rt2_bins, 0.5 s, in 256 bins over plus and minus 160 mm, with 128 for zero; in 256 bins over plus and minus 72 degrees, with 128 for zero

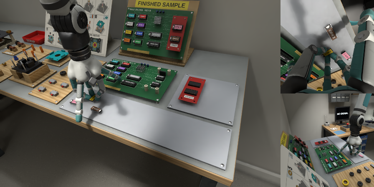R 446 217 16, 0 0 -100, -36 93 0, 14, tips 0 -14 146, 109 -35 133, 8 13 146, -8 12 146, -108 -35 134. Camera 269 -257 406, 48 60 -64, 74 -67 -7

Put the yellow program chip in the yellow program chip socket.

0 157 155 163 128 128 180 255 128 128 128 123 130 132 128 127 127 127 127 128 132 129 132
